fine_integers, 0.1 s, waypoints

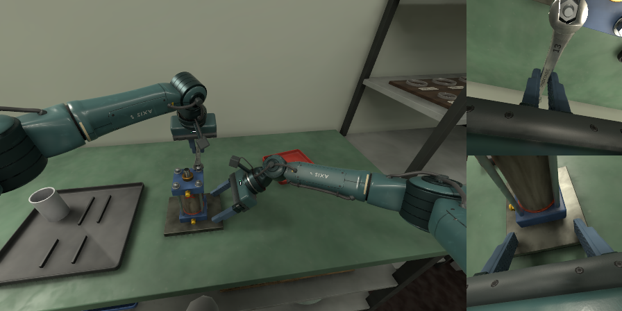R 496 -11 29, 1 80 -60, 100 -1 0, 85. L 608 29 158, 34 1 -94, -2 100 0, 13. Base. Camera 112 -12 502, 79 -10 -61, -13 -99 0
49573,-1096,2909,-16739,-16604,-8364,8516,60775,2909,15817,-284,27950,49,1284,0,0,0

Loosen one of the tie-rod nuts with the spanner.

49103,-1301,511,-17029,-16868,-7884,8516,60953,3563,15791,-1024,28019,312,0,15,13,9
